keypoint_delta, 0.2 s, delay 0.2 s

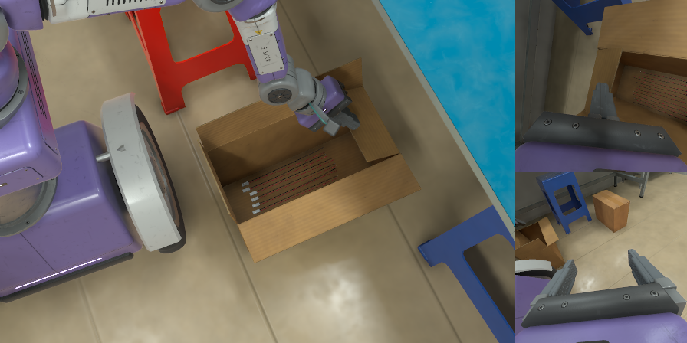R -488 917 -31, 86 50 -9, -8 -4 -100, 94. L 102 1127 491, 62 78 -3, -73 57 -39, 0. Camera 1436, -7 94 33, 100 7 0

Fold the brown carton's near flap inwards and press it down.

R500500500 L467442489440522452454530455
